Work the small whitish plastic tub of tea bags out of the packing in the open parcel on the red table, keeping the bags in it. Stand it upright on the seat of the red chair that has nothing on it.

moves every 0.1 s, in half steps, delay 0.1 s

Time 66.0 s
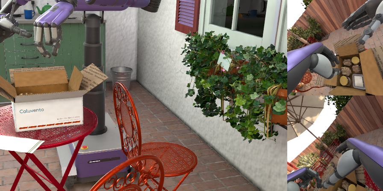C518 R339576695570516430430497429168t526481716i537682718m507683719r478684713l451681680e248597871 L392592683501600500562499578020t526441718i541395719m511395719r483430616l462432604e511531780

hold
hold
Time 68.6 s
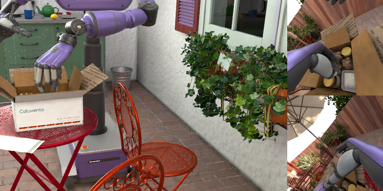C518 R338576695570516430430497429168t526481716i537682718m507683719r478684713l451681680e248597872 L388640684500600500564500577020t526441718i541395719m511395719r483430616l462432604e506551784

hold
hold
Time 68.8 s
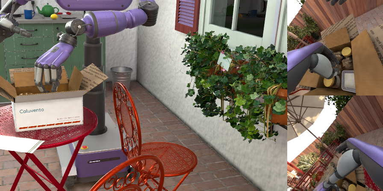C518 R338576696570516430430497429168t526481716i537682718m507683719r478684713l451681680e248597872 L388640684500600500564500577020t526441718i541395719m511395719r483430616l462432604e507551784

hold
L501500503
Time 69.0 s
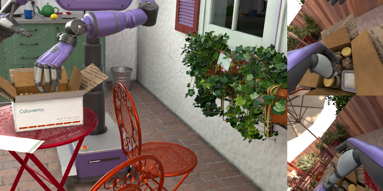C518 R338576695570516430430497429168t526481716i537682718m507683719r478684713l451681680e248597872 L388640684500600500564500577020t526441718i541395719m511395719r483430616l462432604e507551784

hold
L501498503
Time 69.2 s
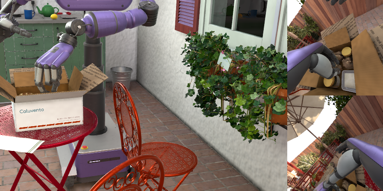C518 R338576695570516430430497429168t526481716i537682718m507683719r478684713l451681680e248597872 L389640684500600500564500577020t526441718i541395719m511395719r483430616l462432604e507551784

hold
hold
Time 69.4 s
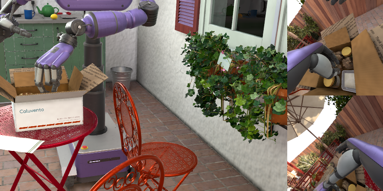C518 R338576695570516430430497429168t526481716i537682718m507683719r478684713l451681680e248597872 L389640684500600500564500577020t526441718i541395719m511395719r483430616l462432604e507551784

hold
L501512504
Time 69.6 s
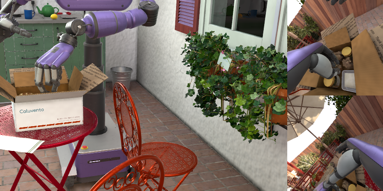C518 R338576695570516430430497429168t526481716i537682718m507683719r478684713l451681680e248597872 L389640684500600500564500577020t526441718i541395719m511395719r483430616l462432604e507551784

L502526507
L502536511
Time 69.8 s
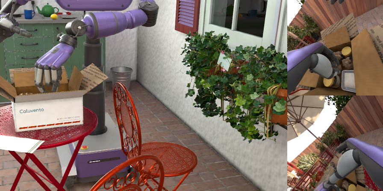C518 R338576696570516430430497429168t526481716i537682718m507683719r478684713l451681680e248597872 L389643684500600500564500577020t526441718i541395719m511395719r483430616l462432604e506552785

L501536511
L501536511
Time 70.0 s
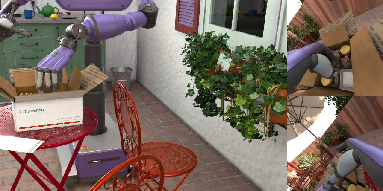C518 R338576695570516430430497429168t526481716i537682718m507683719r478684713l451681680e248597872 L389647685500600500564500577020t526441718i541395719m511395719r483430616l462432604e506555786

L501536511
L504536508
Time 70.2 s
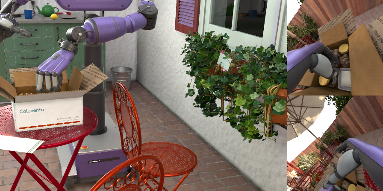C518 R338576696570516430430497429168t526481716i537682718m507683719r478684713l451681680e248597872 L389651686500600500564501577018t526441718i541395719m511397718r483430616l462432604e506557787

L504536506m500497501e479516506
L505536504m500495502
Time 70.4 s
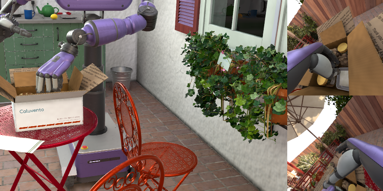C518 R338576696570516430430497429168t526481716i537682718m507683719r478684713l451681680e248597872 L389654686499600499564501577017t526441718i541395719m511400717r483430616l462432604e506558787

L506536502m501492504
L506538502m501490505
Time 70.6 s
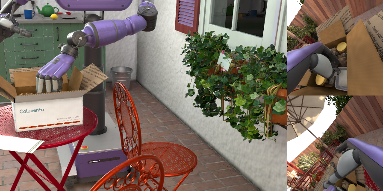C518 R338576696570516430430497429168t526481716i537682718m507683719r478684713l451681680e248597872 L388656686499600498564502577016t526441718i541396719m511402716r483430616l462432604e506559787

L506536500i500499501m501489505
L508534501m500487506
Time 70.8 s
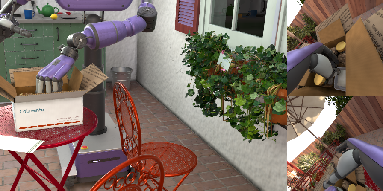C518 R338576696570516430430497429168t526481716i537682718m507683719r478684713l451681680e248597872 L388657686499600497564503577017t526441718i541395719m511402716r483430616l462432604e505560788

L510530501m500486506
L510526501m500485507
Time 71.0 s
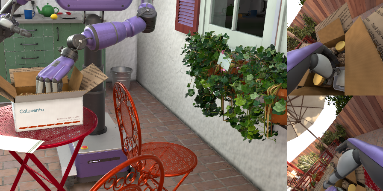C518 R338576696570516430430497429168t526481716i537682718m507683719r478684713l451681680e248597872 L388658687499600497564503577018t526441718i541395720m511400717r483430616l462432604e505561788

Lm500485507
Li500501499m500486506
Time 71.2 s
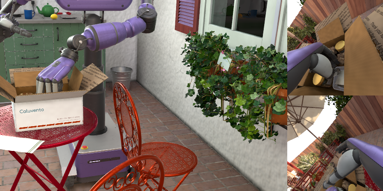C518 R338576696570516430430497429168t526481716i537682718m507683719r478684713l451681680e248597872 L388659687499600497564503576020t526441718i541395720m511395719r483430616l462432604e505561788

hold
L508516501
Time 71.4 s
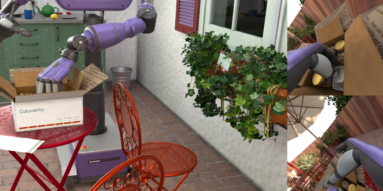C518 R338576696570516430430497429168t526481716i537682718m507683719r478684713l451681680e248597872 L388659687499600497564503576021t526441718i541395719m511393720r483430616l462432604e505561788

hold
Lt500501500m500493503
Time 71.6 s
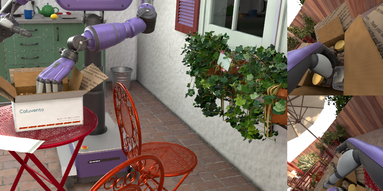C518 R338576696570516430430497429168t526481716i537682718m507683719r478684713l451681680e248597872 L388660687499600497564503576021t526441718i541396719m511391721r483430616l462432604e505561788

Lm500494502
Lt500498500i500501500m500500501
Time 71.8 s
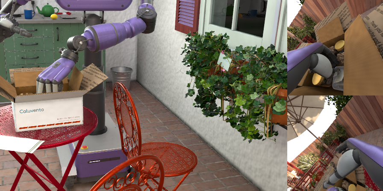C518 R338576696570516430430497429168t526481716i537682718m507683719r478684713l451681680e248597872 L388660687499600497564503576022t526441718i541396719m511391721r483430616l462432604e505561788

Lt500496500i500503500m500507499
Lt500496500m500507499
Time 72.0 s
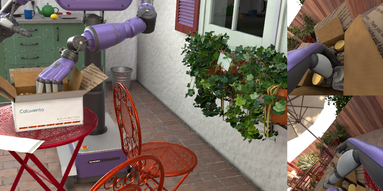C518 R338576696570516430430497429168t526481716i537682718m507683719r478684713l451681680e248597872 L388660687499600497564503576017t526439718i541397719m511396720r483430616l462432604e505561788

Lt500496500i500503500m500506499
Lt500496500i500503500m500504500
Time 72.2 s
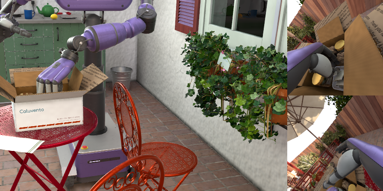C518 R338576696570516430430497429168t526481716i537682718m507683719r478684713l451681680e248597872 L388660686499600498564502576010t526437718i541399719m511401718r483430616l462432604e505561788

Lt500496500i500503500m500503501
Lt500499500i500504500m500502501
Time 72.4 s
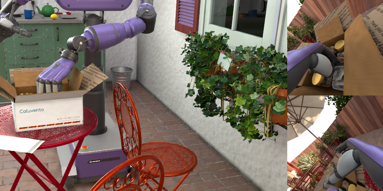C518 R338576696570516430430497429168t526481716i537682718m507683719r478684713l451681680e248597872 L388660686499600498564502576006t526435718i541401719m511404718r483430616l462432604e504561788

Lt500501500i500504500m500497501
Li500504501
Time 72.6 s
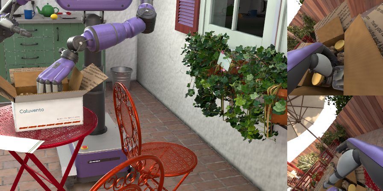C518 R338576696570516430430497429168t526481716i537682718m507683719r478684713l451681680e248597872 L388660686499600498564502576005t526435718i541403719m511404718r483430616l462432604e504561788

Li500504500
Li500505500
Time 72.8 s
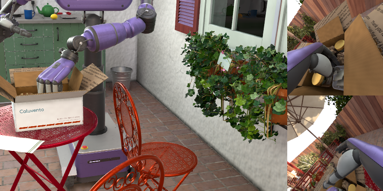C518 R338576696570516430430497429168t526481716i537682718m507683719r478684713l451681680e248597872 L388660686499600498564502576005t526435718i541406720m511403718r483430616l462432604e504561788

Li500506500
Li500505500
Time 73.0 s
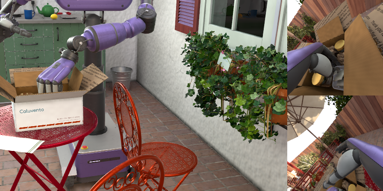C518 R338576696570516430430497429168t526481716i537682718m507683719r478684713l451681680e248597872 L388660686499600498564502576003t526435718i542409720m511403718r483430616l462432604e504561788

Lt500495499i499502499m499500500r500500499l501500499
Lt501489497i499503498m499503499r500500495l501499496
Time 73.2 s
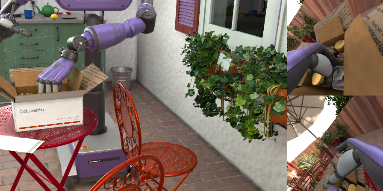C518 R338576696570516430430497429168t526481716i537682718m507683719r478684713l451681680e248597872 L388660686499600498564502576002t526435718i541411720m511403718r483430616l462432604e504561788

Lt501484495i499505497m499506498l501499495
Lr500500495l501499496
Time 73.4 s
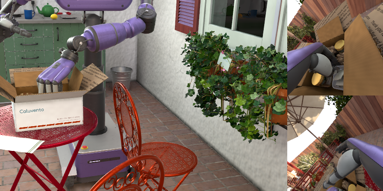C518 R338576696570516430430497429168t526481716i537682718m507683719r478684713l451681680e248597872 L388660686499600498564502577000t527431717i541411719m511405717r483430612l463431600e504561788

Lr500499495l501499496
Lr500499495l501499496
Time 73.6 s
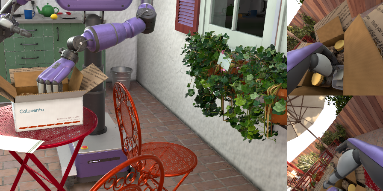C518 R338576696570516430430497429168t526481716i537682718m507683719r478684713l451681680e248597872 L388660686499600498564502577000t527431716i542411719m511406717r483429609l463430598e504561788

L506500500r500499495l501499496
L504492499r500499495l500499496
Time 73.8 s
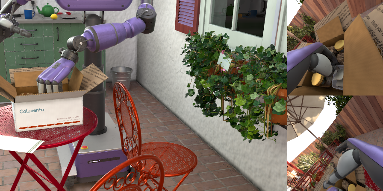C518 R338576696570516430430497429168t526481716i537682718m507683719r478684713l451681680e248597872 L389660686499600498564502577000t527431716i542411719m511406717r483429606l463429595e504561788

L505480498
L503468497r499499495l500499496
